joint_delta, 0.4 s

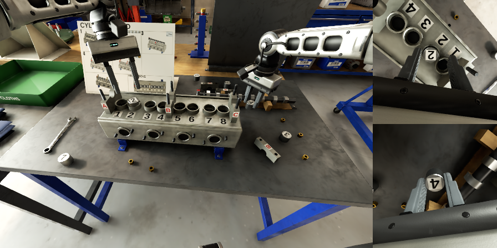R joints 104 43 -122 71 -72 73 -96, 538 -329 71, 0 0 -100, 88 47 0, 30. L joints 107 9 -114 45 -49 101 -131, 523 91 189, -33 -9 -94, -28 96 0, 45. Torso joints 378. Base. Head -9 46. Camera 120 -13 432, 68 -11 -72, -16 -99 0

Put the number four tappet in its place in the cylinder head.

R614463507535546594683490 L594623484631536515556510 T499 B500500500
